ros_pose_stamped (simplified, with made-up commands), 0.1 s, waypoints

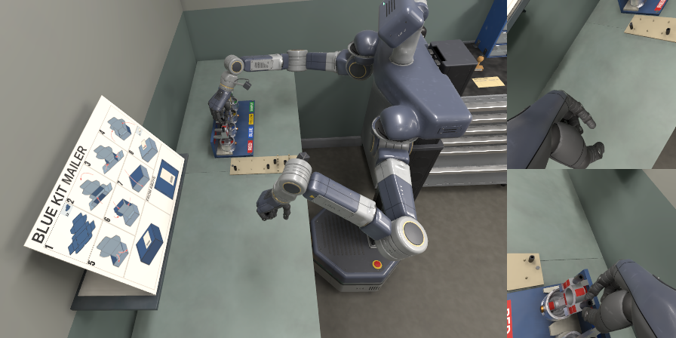R 646 -159 158, 0 0 -100, 69 72 0, 1, tips 12 35 124, 17 58 126, 7 45 72, -9 41 65, -21 40 57. L 419 372 241, -24 11 -96, -88 40 26, 12, tips 15 -27 124, 15 -65 125, 7 -43 74, -10 -40 66, -22 -39 60. Base. Camera 410 880 1074, 8 -64 -77, -100 -2 -9
right_pose: {position: {x: 0.6457, y: -0.1591, z: 0.1582}, orientation: {x: -0.375, y: -0.927, z: 0.002, w: 0.000}}
right_gripper: {position: 0.0012}
right_thumb: {thumb_x: 0.0122, thumb_y: 0.0351, thumb_z: 0.1244}
right_index: {index_x: 0.0172, index_y: 0.0579, index_z: 0.1256}
right_middle: {middle_x: 0.0068, middle_y: 0.0447, middle_z: 0.0717}
right_ring: {ring_x: -0.0094, ring_y: 0.0407, ring_z: 0.0646}
right_little: {little_x: -0.0210, little_y: 0.0396, little_z: 0.0574}
left_pose: {position: {x: 0.4193, y: 0.3722, z: 0.2412}, orientation: {x: 0.535, y: -0.834, z: -0.111, w: 0.073}}
left_gripper: {position: 0.0120}
left_thumb: {thumb_x: 0.0149, thumb_y: -0.0273, thumb_z: 0.1240}
left_index: {index_x: 0.0155, index_y: -0.0655, index_z: 0.1251}
left_middle: {middle_x: 0.0066, middle_y: -0.0432, middle_z: 0.0739}
left_ring: {ring_x: -0.0097, ring_y: -0.0402, ring_z: 0.0658}
left_little: {little_x: -0.0215, little_y: -0.0389, little_z: 0.0596}
base: {forward: 0.0000, left: 0.0000, turn_left: 0.000}

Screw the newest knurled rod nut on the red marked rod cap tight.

right_pose: {position: {x: 0.6450, y: -0.1589, z: 0.1590}, orientation: {x: -0.375, y: -0.927, z: -0.002, w: -0.002}}
right_gripper: {position: 0.0023}
right_thumb: {thumb_x: 0.0160, thumb_y: 0.0324, thumb_z: 0.1243}
right_index: {index_x: 0.0154, index_y: 0.0610, index_z: 0.1256}
right_middle: {middle_x: 0.0068, middle_y: 0.0447, middle_z: 0.0712}
right_ring: {ring_x: -0.0095, ring_y: 0.0407, ring_z: 0.0639}
right_little: {little_x: -0.0217, little_y: 0.0397, little_z: 0.0565}
left_pose: {position: {x: 0.4189, y: 0.3726, z: 0.2412}, orientation: {x: 0.532, y: -0.836, z: -0.112, w: 0.071}}
left_gripper: {position: 0.0126}
left_thumb: {thumb_x: 0.0147, thumb_y: -0.0272, thumb_z: 0.1240}
left_index: {index_x: 0.0145, index_y: -0.0656, index_z: 0.1248}
left_middle: {middle_x: 0.0065, middle_y: -0.0432, middle_z: 0.0739}
left_ring: {ring_x: -0.0098, ring_y: -0.0403, ring_z: 0.0659}
left_little: {little_x: -0.0213, little_y: -0.0388, little_z: 0.0596}
